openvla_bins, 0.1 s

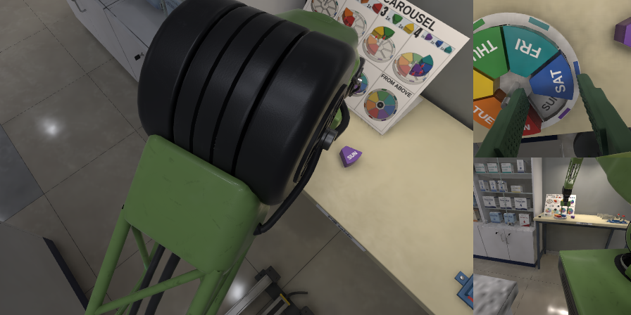R 209 -70 856, 3 43 90, 74 60 -32, 54. Base. Camera 1596, -3 -44 -90

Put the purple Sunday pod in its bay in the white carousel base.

132 127 120 140 131 130 132 128 128 128
